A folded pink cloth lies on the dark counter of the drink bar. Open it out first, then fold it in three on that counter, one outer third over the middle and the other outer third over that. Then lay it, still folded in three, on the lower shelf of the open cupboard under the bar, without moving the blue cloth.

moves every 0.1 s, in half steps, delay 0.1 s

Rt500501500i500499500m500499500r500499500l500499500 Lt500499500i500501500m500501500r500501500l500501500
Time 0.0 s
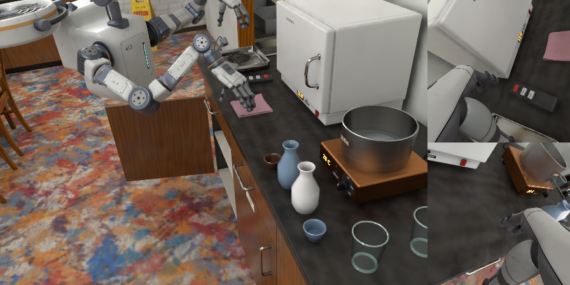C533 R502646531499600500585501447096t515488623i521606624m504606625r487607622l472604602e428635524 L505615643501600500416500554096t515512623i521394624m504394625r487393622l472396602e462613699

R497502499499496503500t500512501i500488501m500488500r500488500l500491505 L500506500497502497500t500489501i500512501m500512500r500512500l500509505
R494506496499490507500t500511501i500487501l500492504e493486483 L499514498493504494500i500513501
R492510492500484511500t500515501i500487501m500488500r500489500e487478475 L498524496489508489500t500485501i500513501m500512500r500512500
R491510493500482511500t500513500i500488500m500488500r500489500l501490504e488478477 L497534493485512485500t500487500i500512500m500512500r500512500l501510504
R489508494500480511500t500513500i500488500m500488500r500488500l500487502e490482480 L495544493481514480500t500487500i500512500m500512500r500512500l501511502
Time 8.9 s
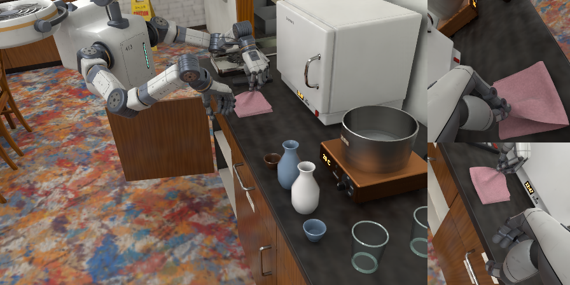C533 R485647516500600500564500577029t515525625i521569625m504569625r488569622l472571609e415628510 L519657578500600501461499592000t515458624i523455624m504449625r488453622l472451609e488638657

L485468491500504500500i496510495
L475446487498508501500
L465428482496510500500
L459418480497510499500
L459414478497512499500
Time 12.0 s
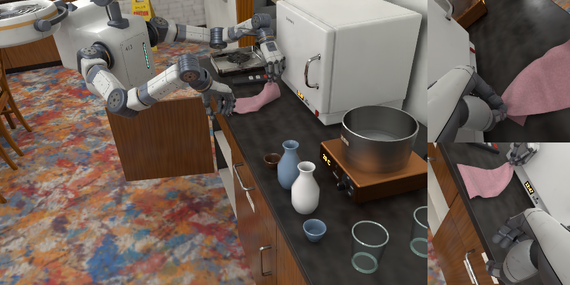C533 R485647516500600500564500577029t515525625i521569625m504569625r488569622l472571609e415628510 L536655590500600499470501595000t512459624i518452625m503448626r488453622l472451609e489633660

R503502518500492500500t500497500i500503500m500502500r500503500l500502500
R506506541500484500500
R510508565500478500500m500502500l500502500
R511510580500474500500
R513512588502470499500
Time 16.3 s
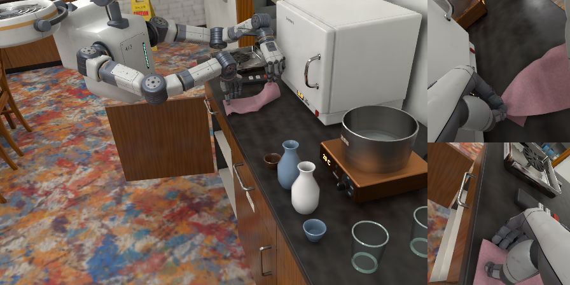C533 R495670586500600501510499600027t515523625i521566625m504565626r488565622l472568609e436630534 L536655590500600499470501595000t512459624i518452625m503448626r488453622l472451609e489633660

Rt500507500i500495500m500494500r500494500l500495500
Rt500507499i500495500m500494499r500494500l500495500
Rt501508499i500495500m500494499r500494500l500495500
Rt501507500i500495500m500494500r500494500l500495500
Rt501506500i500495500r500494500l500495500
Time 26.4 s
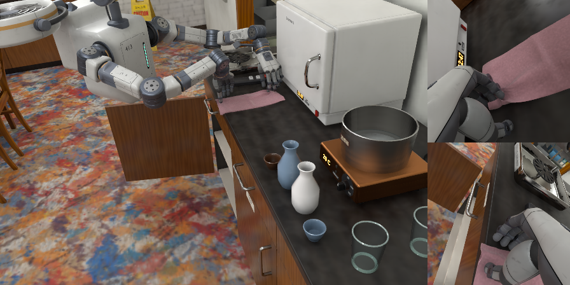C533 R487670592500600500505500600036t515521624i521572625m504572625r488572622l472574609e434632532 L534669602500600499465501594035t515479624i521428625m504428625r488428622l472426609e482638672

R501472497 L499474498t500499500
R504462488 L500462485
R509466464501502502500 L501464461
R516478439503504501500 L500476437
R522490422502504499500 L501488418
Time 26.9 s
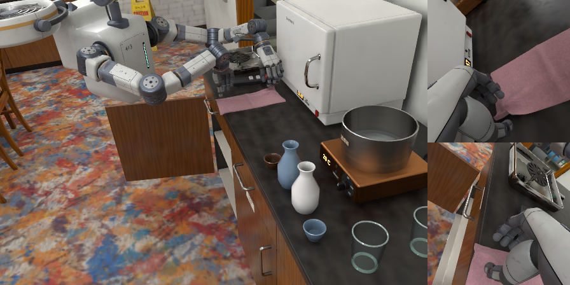C533 R488663589500600500505500600036t515522624i521572625m504572625r488572622l472574609e435628531 L535662599500600499465501594035t515478624i521428625m504428625r488428622l472425609e484636669

R524498417502504499500 L500496411
R520502427500506500500 L499500425
R513502447 L499500444
R507502471 L500500470
hold
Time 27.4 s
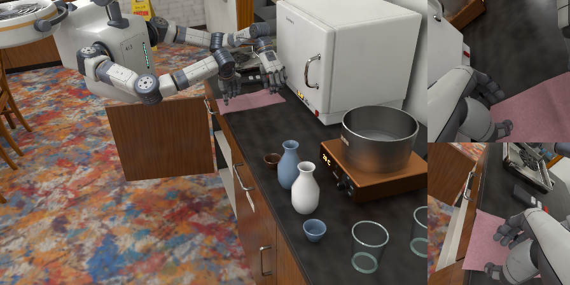C533 R493662569500600501509499600036t515522624i521572625m504572625r488572622l472574609e433626527 L534660578500600499465501594035t515478624i521428625m504428625r488428622l472425609e490636652

R501500502500500500500
hold
hold
hold
R501514497498500501500 L501518493496500500500
R501528493496500500500 L505536485493500499500
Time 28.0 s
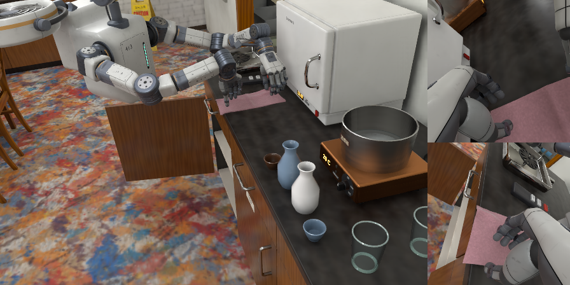C533 R494662568500600501509499600036t515522624i521572625m504572625r488572622l472574609e433626527 L535660577501600499465502594035t515478624i521428625m504428625r488428622l472425609e490636651

R504534494496500500500 L505542485493500499500
R502532495 L502536488495498498500
R501526497498500501500 L500526494
R499518498 L499516498
L500508500
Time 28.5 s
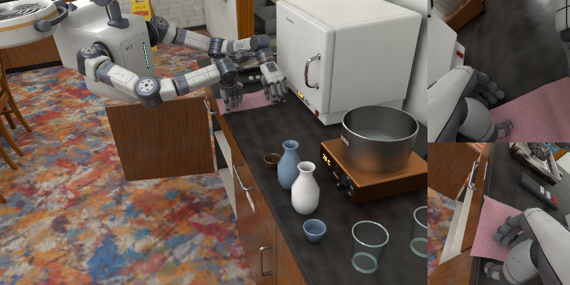C533 R494670567500600498509502600036t515522624i521572625m504572625r488572622l472574609e432629528 L535669574502600494465506593035t515478624i521428625m504428625r488428622l472425609e488641651

hold
hold
R501502502487500501500
R502500506479500502500
R502502504484500502500e509482505
Ri500500501 Lt501500501
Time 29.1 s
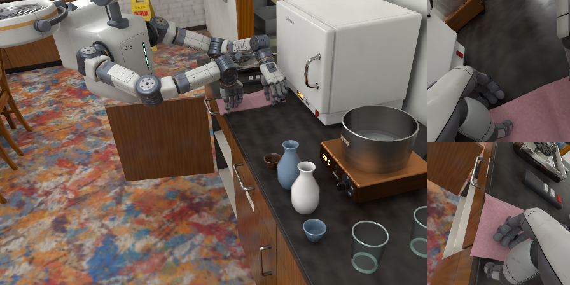C533 R494670567499600491510509599035t515522624i521572625m504572625r488572622l472574609e433628529 L535669574502600494465506593035t515478624i521428625m504428625r488428622l472425609e488641651

hold
hold
R500506500t500505500i500495500m500496500r500495500l500494500 L499508503t500495500i500504500m500505500r500505500l500506500
R501506502i500494500 L500508504t500494500
R502506504t500505500i500494500m500495500r500495500 L499508507t500494499i500504500m500505500r500505500
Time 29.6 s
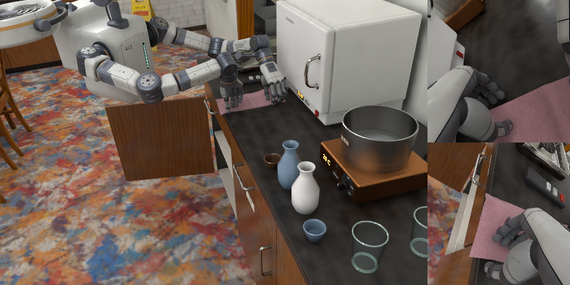C533 R494670568499599489509511599031t515524624i521569626m504570625r488570622l472571609e434626529 L535669574502600494465506593031t515477625i521430625m504430625r488430622l472428609e488642651

R502506504t500504500i500494500m500495500r500495500l500495500 L499508507t500494500i500504500m500505500r500506500l500505500
R502506504t500504500i500495500m500496500r500495500l500495500 L499508507t500495500i500504500m500505500r500506500l500505500e498496512
R500506506t500504500i500495500m500495500r500495500 L498506505i500504500m500505500r500506500l500505500
R500506506t500504500i500495500m500495500r500495500l501495500 L498506505t500496500i500504500m500505500r500506500l500505500
R500506504t500504500i500495500r500495500l500496500 L497506508t500495500i500504500m500505500r500506500l500505500
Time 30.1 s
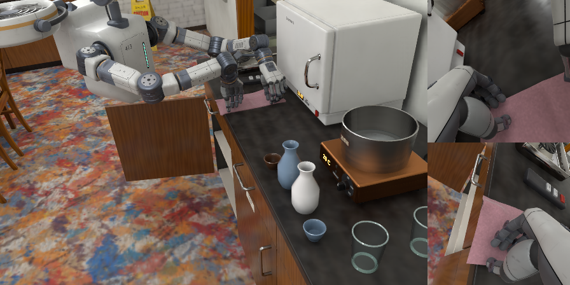C533 R495670569499599489510511599016t515530624i521560625m504562625r488562622l472564609e434626529 L535669575502600494465507593017t515469625i521436625m504438625r488439622l472436609e487641653

R502504504t500504500i500495500m500496500r500495500l500496500 L497506508t500495500i500504500m500505500r500506500l500505500
R500504506t500504500i500495500m500496500r500494500l500496500 L499506507t500496500i500505500m500505500r500506500l500505500
R500504506t500505500i500495500m500496500r500494500l500496500 L499506507t500495500i500505500m500505500r500506500l500505500
R500504506t500505500i500495500m500496500r500494500l500496500 L499506507t500495500i500505500m500505500r500506500l500505500
Rt500505500i500495499m500496500r500494500l500496500 L499506507t500496500i500505500m500505500r500506499l500505500
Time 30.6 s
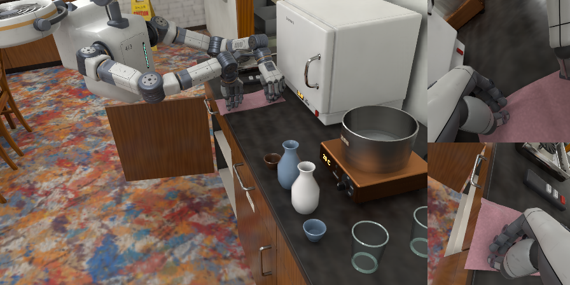C533 R495670571499599488510512599003t515536624i521551625m504556625r488554622l472557609e435626530 L534670577502600494465507593003t515462624i521442625m504445626r487448622l472444609e487641655

R502504504t500505500i500496499m500496500r500494500l500495500 L498504505t500495500i500505500m500506500l500505500
R500498504t500506500m500496500l501495500 L498500505t500494500i500506500m500506500l501505500
R498488505t500507499m500496500l501495500 L498490510t500493499i500507499m500507499r500501500
R498464512t500508499m500496500 L497466514t500492499i500508498
R497446519t500506499i500498499m500501500l500498500 L496448517t501489497m500505498l500501500
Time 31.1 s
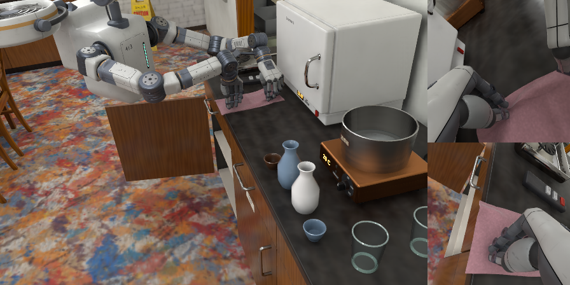C533 R495669572499599488510512599000t515540625i521550626m504550625r488547622l473550609e435626531 L533668579502600494465506593000t515461626i521447626m504450627r487453621l473451609e487641656

R497462514t501511496i499494498m500499499 L496462512t501481493i499510496m501506496
R500488504t502518493i499490496m500497498 Lt502474490i498515494m501506496
Rt501509496i499495498m500498499r500504500l500504500 Li498515494
R500500500t501509497
Rt501509497i499494498 Lm500505498
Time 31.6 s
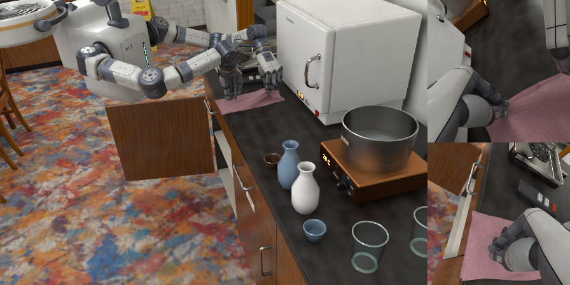C533 R494662574499599488510512599000t514543624i522551626m504550625r488549622l472551609e436623531 L533662581502600494465506593000t514456625i522447626m504454625r487453621l473451609e487638658

Rt502510496
Rt501504499i499496499m500499500 L500500500
Rt501502499i499497499m501500500
Rt500502499i500498499
Ri500499499
Ri500499499
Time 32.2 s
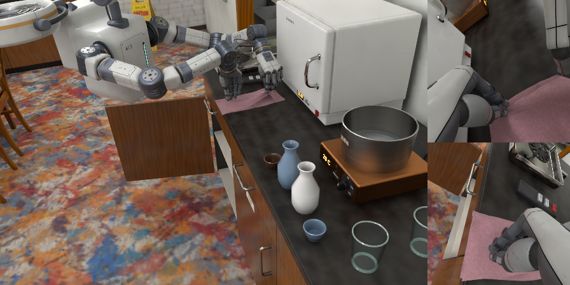C533 R494662575499599488509512599000t514542625i521551626m504550625r488551622l472553609e436623531 L533662581502600494465506593000t514456625i522447626m504454625r487453621l473451609e487638658

Rm499500500
hold
hold
hold
hold
Rt501504499
Ri501501500
hold
Rt501503498
Rt500503499i500502500
hold
Rt501505499i500501500
Rt501504499
Ri500502500
hold
hold
hold
hold
hold
hold
hold
Ri501502500
hold
hold
Rt500503499
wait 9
Ri500502500
hold
hold
hold
hold
hold
hold
hold
hold
R499500498t501503499 L501496502
R500498496502500499500t501497500i501510503m500506501r500506500l499505501 L500492504
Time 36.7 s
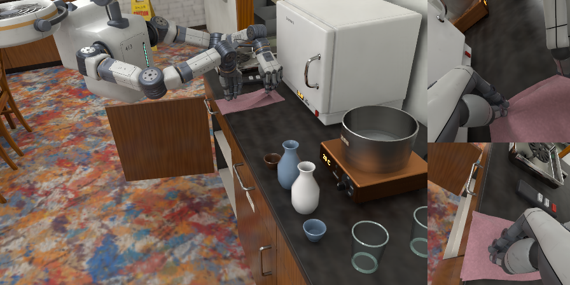C533 R494662574499599488509512599000t513540624i522549625m504550625r488551622l472553609e436623531 L533662581502600494465506593000t514456625i522447626m504454625r487453621l473451609e487638658

R500498494504498500500t501486500i501519503m500512501r500511500l499511501 L498488505502500499500
R499500492t500479500i502523501m500523501r500522501l500517501 L497488508
R500500489502498499500t500482500i499518499m500517500r500516500l500514500 L498486510503502501500
R501498491504498498500m500512499r500512499 L497486508
R501498491504498500500i499505498l501507499 L495484509
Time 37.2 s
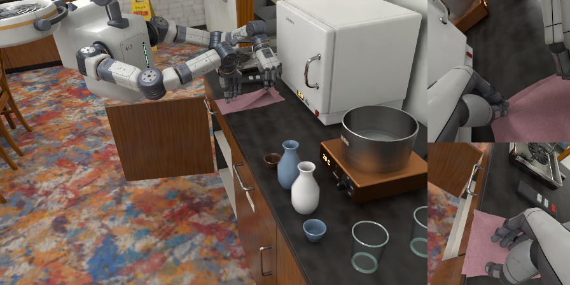C533 R494662573499600491508509599035t514521625i522571627m504571626r487571622l472570610e436623530 L532658583502600495465505594000t514456625i522447626m504454625r487453621l473451609e488637659

R501498491504498500500l501505499 L495486509503500501500
R501498491t501500500r500501500 L497486508
R498500490502498499500t501501500i499500500 L497486508
R499500492504496498500 L497484508
R501498491504496500500 L497486508503500501500
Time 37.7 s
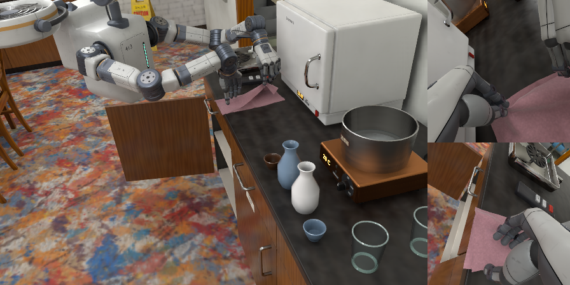C533 R494661570500600494506506600039t515520624i521574626m504574625r487574621l473575609e435624529 L531654585501600497465504594000t514456625i522447626m503454625r487453621l473451609e488635660

R501498491 L499490507
R500498496502500499500 L498492505
R499500498
hold
hold
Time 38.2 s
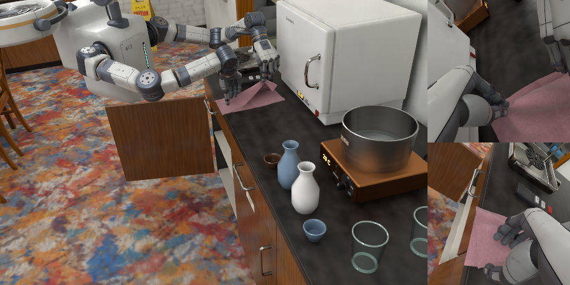C533 R494661569500600497505503600039t515520624i521574626m504574625r487574621l473575609e434624529 L531652587501600498465502594000t514456625i522447626m503454625r487453621l473451609e489634660

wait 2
R519516505499496498500
R536530509500492496500e525492539
R536536509500492496500e525484539
R528536506498494496500e516486534
R514528503
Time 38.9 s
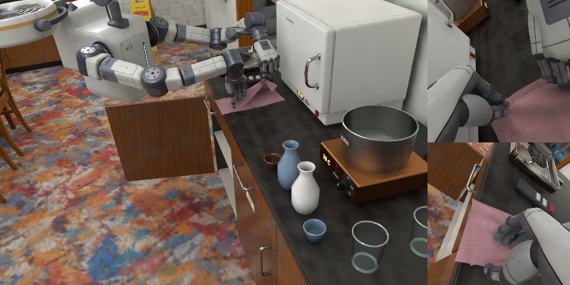C533 R500667570502600497500503600039t515520624i521574626m504574625r487574621l473575609e438622535 L531652587501600498465502594000t514456625i522447626m503454625r487453621l473451609e489634660

R504518500
hold
R501508497
hold
hold
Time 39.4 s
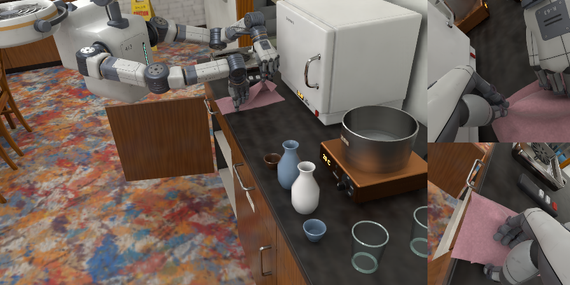C533 R502670571503600497499503600038t515520624i521573625m504574625r487574621l473575609e440622538 L531652587501600498465502594000t514456625i522447626m503454625r487453621l473451609e489634660

hold
Ri500501500
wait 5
R500506500500500500500t500505500i500496500m500496500r500495500l500495500
R501508502e499496498
R501508502502500499500t500505500i500496500m500496500r500495500l500495500e500492496
R501506502t500504500i500496500m500496500r500495500l500495500
R500506504500502500500t500504500m500496500r500495500l500495500
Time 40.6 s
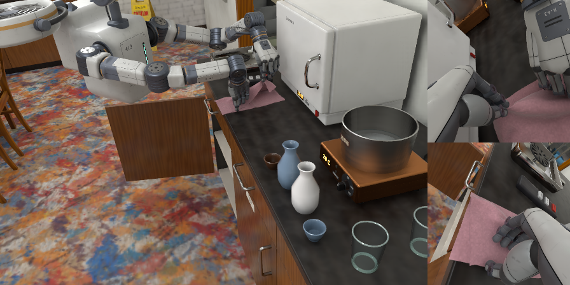C533 R502670572504600499499501600029t515525624i521569625m504569625r487569621l472570609e440621538 L531652587501600498465502594000t514456625i522447626m503454625r487453621l473451609e489634660

R500506504t500504500i500497500m500496500r500495500l500495500
R500506504t500505500i500497501m500496501r500495500l500495500
R500506506498500501500m500496500r500495500l500495500e501492502
R500506506t500504500i500497501m500495500r500495500l500495500
R500506504t500505500i500496501m500495500r500495500l500495500
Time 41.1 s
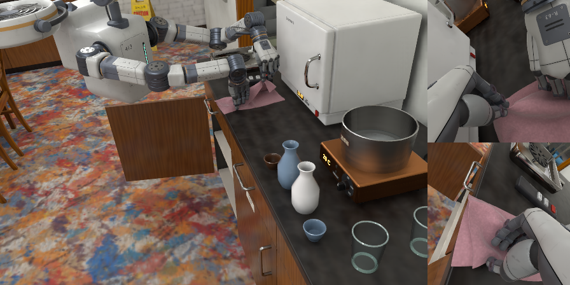C533 R502670574504600499499501600017t515531625i521562625m504563625r487561621l472562609e440620538 L531652587501600498465502594000t514456625i522447626m503454625r487453621l473451609e489634660

R500504504498500501500t500505500i500496500m500495500r500495500l500495500
R500504504t500505500i500496500m500495500r500495500l500495500
R500504504t500505500i500495500m500495500r500495500l500495500
R498502505497500499500t500505500m500495500r500495500l500495500
R498496505t500506500i500495500m500495500r500495500l501495500
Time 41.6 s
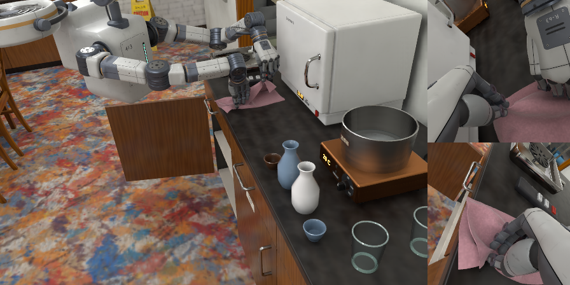C533 R502670575504600498499502600003t515537625i521555625m504555625r487553622l472555609e440619539 L531652587501600498465502594000t514456625i522447626m503454625r487453621l473451609e489634660

R499484503t500506500i500495500m500494500r500495500l501495500
R499460507t500507499i500494499m500494499r500496500
R496442512t500508499i500493498m500495500
R498458510t500509497m501498499
R499486503t501517495i499490497m501496498
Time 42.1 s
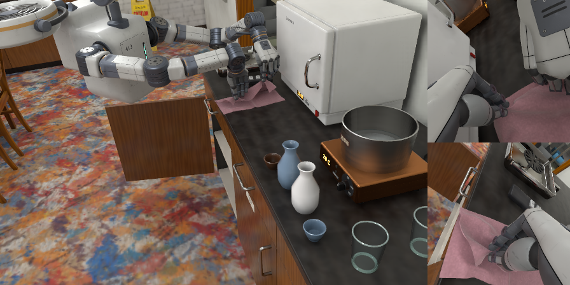C533 R502661577504600497499503600000t515539626i522553626m503549626r487547622l473549609e440616538 L531652587501600498465502594000t514456625i522447626m503454625r487453621l473451609e489634660

R500498500t502524491i498487495m501494496
Rt502524491i498486495
hold
hold
Rt502523491
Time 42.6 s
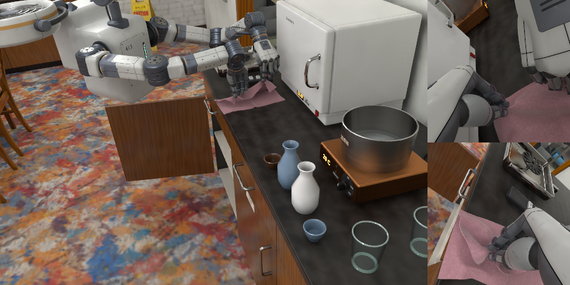C533 R501661577504600497499503600000t515541626i523552626m504550626r487547622l473549609e440615538 L531652587501600498465502594000t514456625i522447626m503454625r487453621l473451609e489634660

hold
Rt502523491
R498490505501504502500 L502492504
R497474514501508502500e498474490 L502482510
R496454521503514501500e497462488 L504468520
R493438529503518501500 L504458526
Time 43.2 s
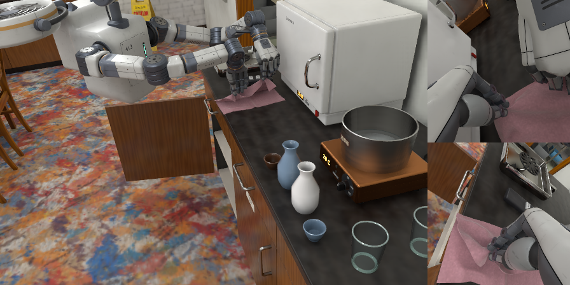C533 R501658579503600497502502600000t515541626i524551626m504550626r487547622l473549609e440612537 L531650588501600498465502594000t514456625i522447626m503454625r487453621l473451609e489633661

R490426534503522503500 L504450531
R490420539503522503500e494452496 L503444533
R491420541503518503500e494438507 L501440534
R491418541503514501500 L499432535
R490418539503510501500 L497428536
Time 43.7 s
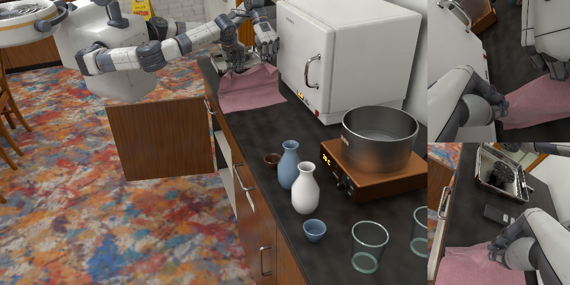C533 R499638588500600499520501598000t515541626i524551626m504550626r487547622l473549609e438599535 L532636596501600498465502594000t514456625i522447626m504454625r487453621l473451609e490626663

R490416539 L494422537
R492420538 L491422536498500501500
R491426536500500500500e496448543 L492426534
R494440528e493452540 L494442528e501460502
R496456521 L495456519e499466509
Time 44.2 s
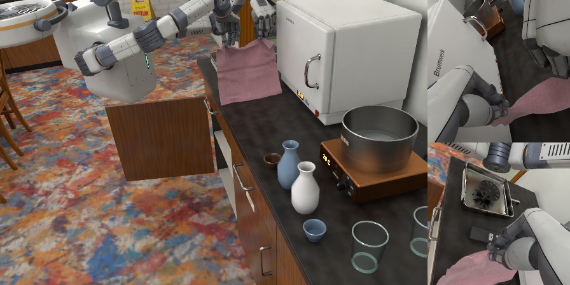C533 R496616599500600500525500597000t515541626i524551626m504550626r487547622l473549609e437587544 L530615606501600497465503594000t514456625i522447626m504454625r487453621l473451609e491616663

R498474512 L498474512e500478506
R500490504 L499490503e498492501
L500500500e501500502
R500502500 Le496500502
hold
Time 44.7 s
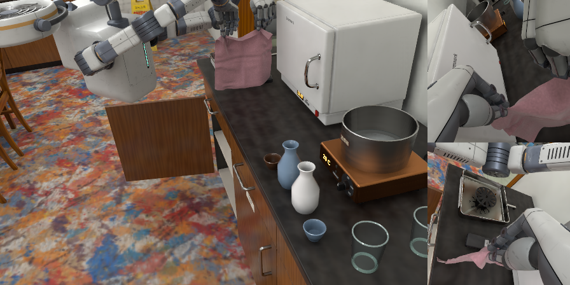C533 R495610602500600500525500597000t515541626i524551626m504550626r487547622l473549609e437582549 L530609609501600498465502594000t514456625i522447626m504454625r487453621l473451609e491611664

hold
hold
hold
hold
hold
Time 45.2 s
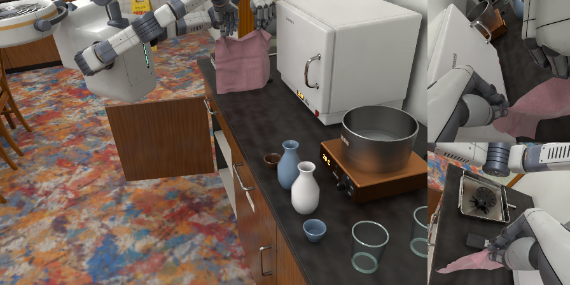C533 R495610602500600500525500597000t515541626i524551626m504550626r487547622l473549609e437582548 L530609609501600498465502594000t514456625i522447626m504454625r487453621l473451609e491611664

hold
hold
hold
hold
hold
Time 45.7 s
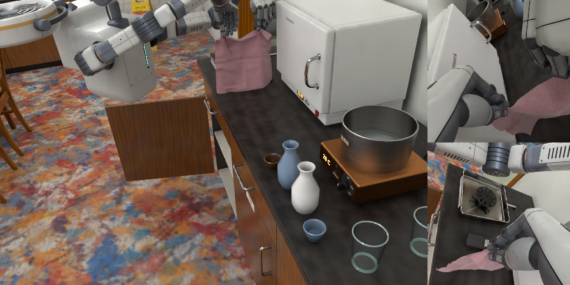C533 R495610602500600500525500597000t515541626i524551626m504550626r487547622l473549609e437582548 L530609609501600498465502594000t514456625i522447626m504454625r487453621l473451609e491611664

hold
hold
hold
hold
hold
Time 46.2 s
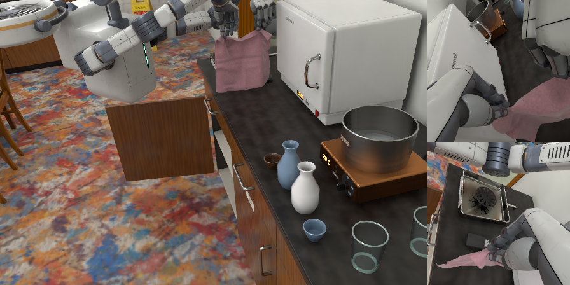C533 R495610602500600500525500597000t515541626i524551626m504550626r487547622l473549609e437582548 L530609609501600498465502594000t514456625i522447626m504454625r487453621l473451609e491611664

hold
hold
hold
hold
hold
